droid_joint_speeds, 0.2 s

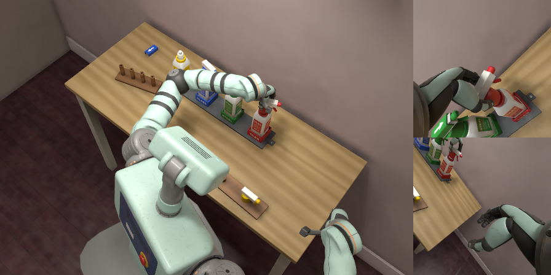R joints 78 101 -31 124 132 -86 48, 429 -258 307, 0 0 -100, 87 50 0, 40, tips 12 13 105, 20 65 106, 6 66 105. L joints 75 60 -37 109 101 -132 119, 567 229 208, 0 -1 -100, -94 -34 0, 29, tips 12 -19 104, 20 -60 105, 5 -61 105. Torso joints 181. Base. Camera -54 -401 1385, 27 45 -85, 86 -51 0

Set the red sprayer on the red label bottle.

[0.02, -0.01, 0.00, -0.01, 0.01, -0.02, 0.01, 0.50, 0.000, 0.000, 0.000, 0.000, 0.000, 0.000, 0.000, 0.000, 0.000, -0.25, -0.08, 0.34, 0.02, -0.17, 0.16, -0.61, 0.83, 0.011, 0.000, 0.000, 0.000, 0.000, 0.000, 0.000, 0.000, 0.000, -0.003, 0.000, 0.000, 0.00]
